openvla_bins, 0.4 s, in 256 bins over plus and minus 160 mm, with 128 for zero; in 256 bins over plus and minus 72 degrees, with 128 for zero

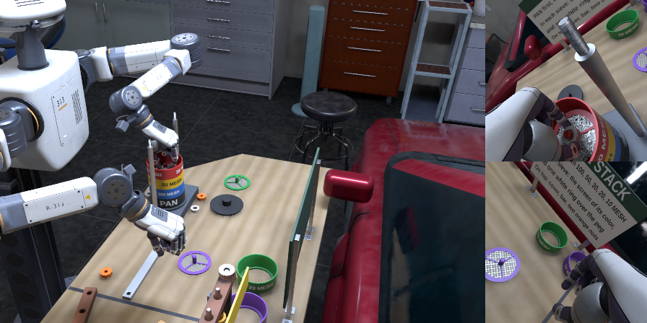R -171 207 1107, -3 85 53, 100 -1 7, 11, tips 15 28 125, 15 66 125, 6 43 74, -10 40 66, -21 39 60. L -227 12 1413, -2 85 53, -99 -7 8, 10, tips 16 -28 125, 15 -63 126, 6 -45 62, -10 -43 56, -22 -41 51. Base. Camera 917, 3 -85 -53

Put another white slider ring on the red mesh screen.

130 125 136 128 125 126 51 128 124 128 128 132 128 128 128 128 128 128 128 128 128 128 128 127 128 128 128 128 0 127 136 130 127 121 130 128 128 128 128 128 128 128 128 128 128 128 128
